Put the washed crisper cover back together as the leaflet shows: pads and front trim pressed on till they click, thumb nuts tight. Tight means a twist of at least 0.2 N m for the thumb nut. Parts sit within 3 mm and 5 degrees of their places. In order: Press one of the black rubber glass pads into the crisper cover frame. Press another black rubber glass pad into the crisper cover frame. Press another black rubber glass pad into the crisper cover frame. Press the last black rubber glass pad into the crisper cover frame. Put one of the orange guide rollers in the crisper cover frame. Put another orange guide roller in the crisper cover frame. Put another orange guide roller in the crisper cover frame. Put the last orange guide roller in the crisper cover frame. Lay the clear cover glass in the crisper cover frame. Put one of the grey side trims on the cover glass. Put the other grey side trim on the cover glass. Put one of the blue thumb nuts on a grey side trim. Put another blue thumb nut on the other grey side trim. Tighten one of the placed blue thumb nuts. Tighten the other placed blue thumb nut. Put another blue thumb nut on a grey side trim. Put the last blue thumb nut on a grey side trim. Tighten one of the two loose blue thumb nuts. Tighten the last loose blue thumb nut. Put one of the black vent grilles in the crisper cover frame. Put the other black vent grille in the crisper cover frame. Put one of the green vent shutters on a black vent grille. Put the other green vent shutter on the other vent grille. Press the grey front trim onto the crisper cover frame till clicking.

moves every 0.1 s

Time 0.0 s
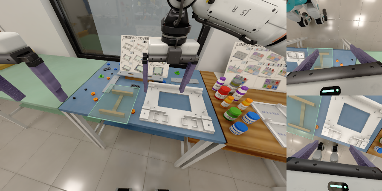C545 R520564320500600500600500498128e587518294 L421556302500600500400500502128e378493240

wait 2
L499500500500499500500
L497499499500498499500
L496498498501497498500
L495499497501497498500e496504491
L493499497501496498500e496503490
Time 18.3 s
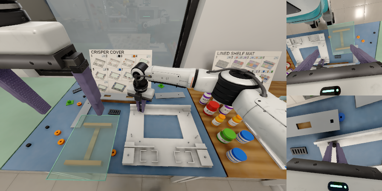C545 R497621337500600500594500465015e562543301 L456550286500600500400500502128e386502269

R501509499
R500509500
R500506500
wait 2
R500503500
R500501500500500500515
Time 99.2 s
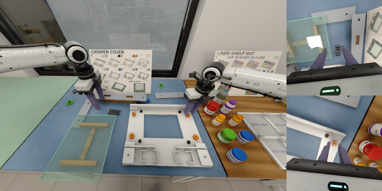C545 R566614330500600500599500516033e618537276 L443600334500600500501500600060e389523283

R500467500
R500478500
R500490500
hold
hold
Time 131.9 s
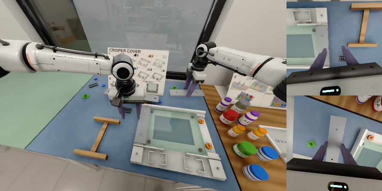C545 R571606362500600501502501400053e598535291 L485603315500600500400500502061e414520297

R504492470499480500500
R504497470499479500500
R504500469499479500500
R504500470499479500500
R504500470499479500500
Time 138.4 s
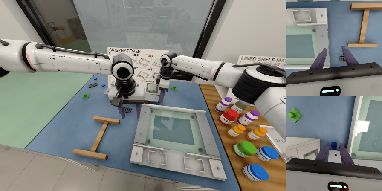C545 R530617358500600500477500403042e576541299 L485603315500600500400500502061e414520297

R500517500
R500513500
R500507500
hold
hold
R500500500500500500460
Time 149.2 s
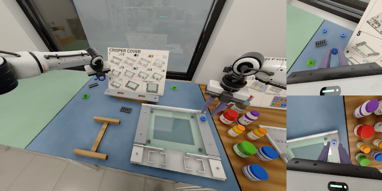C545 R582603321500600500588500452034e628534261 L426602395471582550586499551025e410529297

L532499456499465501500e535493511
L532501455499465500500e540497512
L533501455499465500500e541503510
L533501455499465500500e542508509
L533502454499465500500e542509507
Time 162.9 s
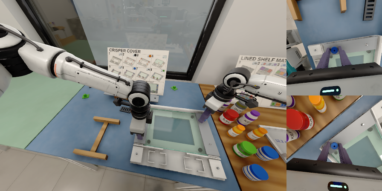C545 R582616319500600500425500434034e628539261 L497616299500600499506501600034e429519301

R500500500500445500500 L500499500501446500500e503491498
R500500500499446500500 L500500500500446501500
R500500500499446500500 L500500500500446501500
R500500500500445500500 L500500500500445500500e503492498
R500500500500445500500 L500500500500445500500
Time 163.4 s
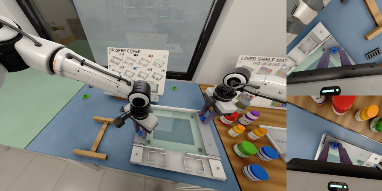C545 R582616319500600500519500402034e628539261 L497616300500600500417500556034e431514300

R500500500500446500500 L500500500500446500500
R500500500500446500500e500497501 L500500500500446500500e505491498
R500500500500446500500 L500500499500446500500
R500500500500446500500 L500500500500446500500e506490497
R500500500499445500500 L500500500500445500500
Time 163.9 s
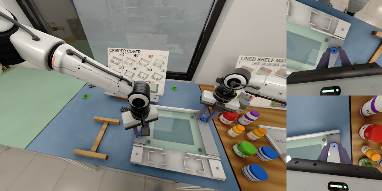C545 R581616319500600501594500466034e628538261 L498616300500600499410500457034e433510299

R500500500499458500466 L500500500500458501466
R500500500500480500500 L500499500500480500500
hold
hold
hold
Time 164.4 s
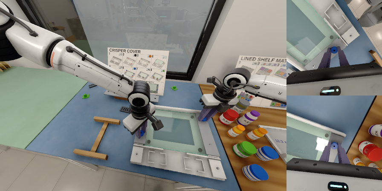C545 R582616319500600500600500505026e628539261 L498616300500600499433500426026e434508298

hold
R500500500500512499500 L500501499500512500500
R500500500500534499500 L500501499500534500500e497506502
R500500500500548500500 L500500499500549500500
R500500500500552500500e500498500 L500500499500553500500e496508502
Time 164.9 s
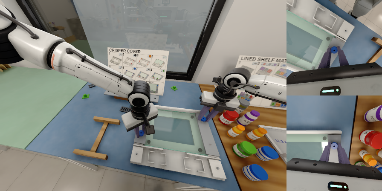C545 R581616319500600500592500462026e628539261 L497616300500600500408500462026e433511299

R500500500500553499500 L500500499499554500500
R500499500500553500500 L500500499499554500500e497507502
R500499500500553500500 L500500499500553499500
R500499500500554499500 L500500499500553500500
R500499500500554500500 L499500499499553500500e496508502
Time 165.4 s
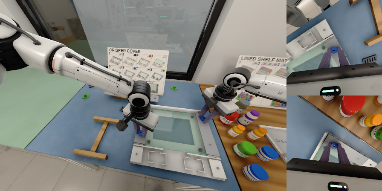C545 R581616319500600500526500404026e628539261 L498616300500600500413500550026e431515300

R500499500500553500500 L499500499499553500500
R500499500500553500500 L499500499499553500500
R500499500501553500500e500498500 L499500499499553500500e497505501
R500499500500553499500 L499500500499553500500
R500499500500553500500 L499500500499553500500
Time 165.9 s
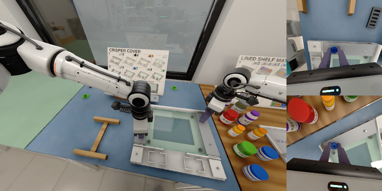C545 R581616319500600500425500434026e628539261 L498616300500600500507500600026e429518301

R500499501501553500500 L499500500499553500500e497505501
R500499501500553499500 L499500500499553500500
R500499501500553499500 L499500500499553500500
R500499501501553499500e501498500 L499500500499553500500e498505501
R500499501501553499500 L499500500499553500500
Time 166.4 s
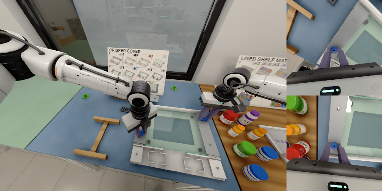C545 R581616319500600500402500519026e628539261 L498616300500600500583500556026e428522301

R500499501501554499500 L499500500500553500500e499502500
R500499501500554499500 L499500500500553500500
R500499500500553500500 L500500500500553500500
R500499500500553499500e501498501 L500500500500553500500e499504501
R501499500500553499500 L500500500499553500500
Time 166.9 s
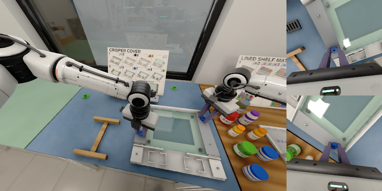C545 R581616319500600500474500597026e628540261 L498616299500600500587500450026e427524301

R500499500500553500500 L500500500499553500500e499501500
R500499500500553500500 L500500500500553499500
R500499500500541500500 L500500500500542499500
R500499500500520500500 L500500500499520500500
hold
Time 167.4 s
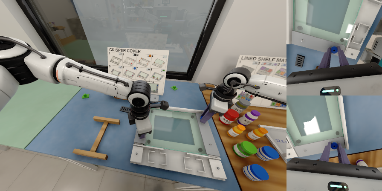C545 R581616319500600500550500587026e628540261 L497616300499600500526500403026e427525302

hold
hold
hold
R500498500
hold
L500501500
hold
hold
L500500500500500500500
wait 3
R500498500500500500514 L500500500500500500514
R500498500500500500508 L500500500500500500508
hold
hold
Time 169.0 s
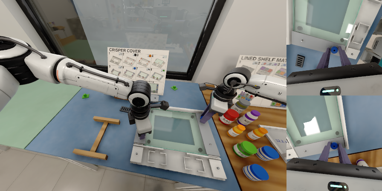C545 R581616319500600500550500587038e628540261 L497616300499600500526500403034e426525302

hold
hold
R501501499500491500500 L500500500500492500500
R500500499500471500500 L500500500500471500500
R500500500500455500500 L500500500500454500500e500499500
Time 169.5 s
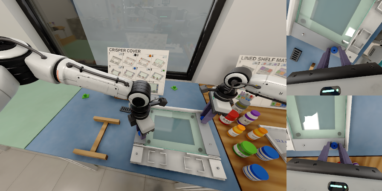C545 R581615319500600500523500597034e628540261 L497616300499600499553500415034e426525302

R500500500500449500500 L500501500500449500500
R500500500500447500500 L500500500500448500500e501495499
R500500500500447500500 L500500500500447500500
R500500500500448500500 L500500500500447500500
R500500500500448500500e500496501 L500500499500448501500e502495500
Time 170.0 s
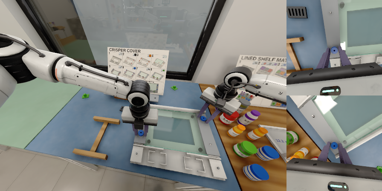C545 R582615319500600500430500572034e628540261 L497616300500600499600500499034e426524301

R500500500500447500500 L500500500500448501500
R500500500500447500500 L500500500501447501500e502493499
R500500500500448500500 L500500500500447500500
R500499500500448500500 L500499500500448500500
R500500500500448500500e500497500 L500500500500448500500e502493499
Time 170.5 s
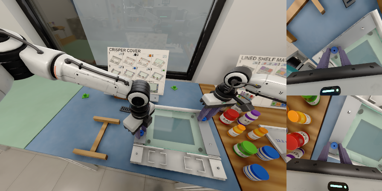C545 R582615319500600500402500480034e628540261 L498616300500600499555501584034e427521301

R500501500500447500500 L500500500500448501500
R500500501500447500500 L500500500500447501500
R500500500500448500500 L500500500500447500500
R500500500500448500500 L500500500500448500500e503494499
R500500500500448500500 L500500500500448501500
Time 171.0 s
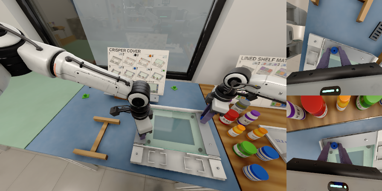C545 R582616319500600501465501406034e628540261 L498616300500600499459500591034e429518301

R500500500499447500500 L500500500500448501500e504491498
R500500500499447500500e500496501 L500500500500447500500
R500500500500448500500 L500500500500447500500
R500499500500448500500 L500500500500448500500
R500500500500448500500 L500500500500448500500
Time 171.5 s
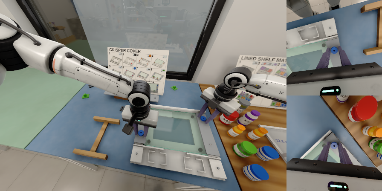C545 R582615319500600500560500420034e628539261 L498616300500600499401500514034e431514300

R500500500500447500500 L500500500500447500500e505492498
R500500500500447500500 L500500500500447501500
R500500500499448500500 L500499500500448500500e506490497
R501501500499456500466 L499500500500456500466
R500500500500476500500 L500500500500476500500
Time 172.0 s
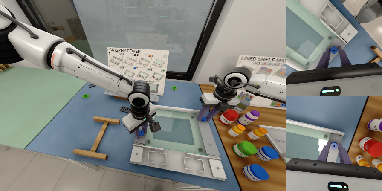C545 R582616319500600500600500497034e628539261 L497616300500600499427499432034e433510298

hold
hold
hold
hold
R500500500500509500500 L500500500500509500500
R500500500500529499500 L500500500500529500500
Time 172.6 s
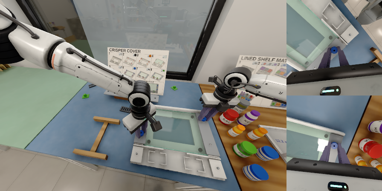C545 R581616319500600500600500493026e628539261 L498616300500600499425499434026e433510299

R500500500500546499500 L500500500500546500500e496507502
R500500500500552500500e500497501 L500500500500552499500
R500500500500553500500 L500500499500553499500
R500500500500553499500 L500500499500553500500e496507502
R500500500500553500500 L500500499499553500500
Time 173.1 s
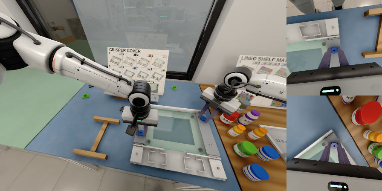C545 R581615319500600500552500415026e628538261 L498616300499600500403499523026e431514300

R500500500500553500500 L500500499499553499500e495505501
R500500500500553500500 L500500499499554499500
R500500500500553500500 L499500500499554500500
R500500500500553500500 L499500500499553500500
R500500500500554499500 L499500500499553499500e496505501
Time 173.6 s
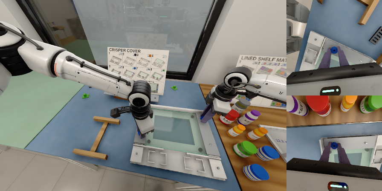C545 R581615319500600500456500410026e628539261 L498616300499600500469500595026e429519301

R500500500500554499500 L499499500499553499500
R500500500500553500500 L499499500499553500500
R500500500501553500500e500498500 L499499500500553500500e498503500
R500500500501553500500 L499499500500553500500
R500499500500553500500 L499499500500553500500
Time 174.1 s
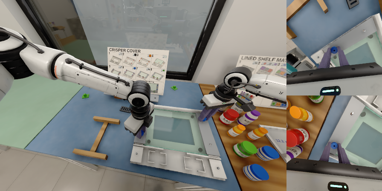C545 R581615319500600500400500491026e628539261 L498616300500600500564500577026e428521301

R500499500500553499500 L499499500500553500500e498505501
R500499500500553499500 L499499500499553500500
R500499500500553499500 L499499500499553500500e499502500
R500499500500553499500 L500499500500553500500
R500499500500553499500 L500499500500553500500
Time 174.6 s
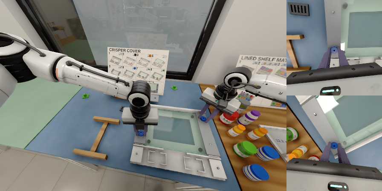C545 R581615319500600500440500580026e628540261 L497616299499600499599500486026e427523301

R500499500500553499500e500498501 L500499500500553499500e499502500
R500499500500553500500 L500499500500553499500
R500499500500553500500 L500499500500553499500
R500499500500554500500 L500499500499553499500e498502500
R500499500500545500500 L500499500499545499500
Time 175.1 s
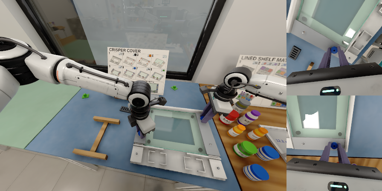C545 R581615319500600500536500593026e628540261 L498616299499600500541500409026e426525302

R500499500500524500500 L500499500500524500500
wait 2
L500499500500500500500
hold
R500499500500500500514 L500499500500500500515
R500499500500500500508 L500499500500500500508
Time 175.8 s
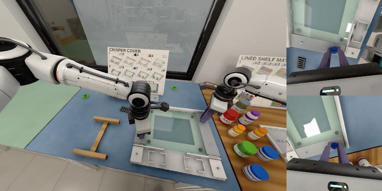C545 R581615319500600500555500584026e628540261 L498616300499600500520500402026e426525302

hold
hold
hold
hold
R500500500500492500500 L500500500499491500500
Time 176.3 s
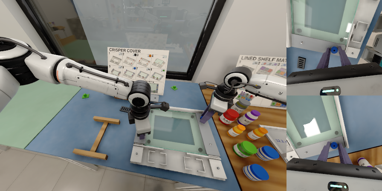C545 R582615319500600500554500584034e628540261 L498616300500600500522500402034e426525302

R500500500500471500500 L500500500500470500500
R500500500500453500500e501497502 L500500500500453500500e501497500
R500500500500447500500 L500500499500448500500
R500500500500446500500 L500500500500447500500e502494499
R500501499500446500500 L500500500500446501500
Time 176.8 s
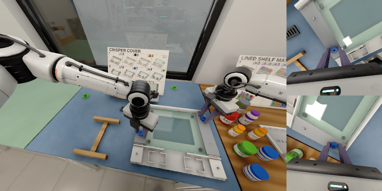C545 R582615319500600500467500595034e628540261 L498616300500600499590500456034e427524301

R500500500500446500500 L500500500500446501500
R500500500500446500500e500498500 L500500500500446500500
R500500500500446500500 L499500500500446500500
R500500500500446500500 L500500500500446501500e502494499
R500500500500447500500e501498499 L500500500500446501500
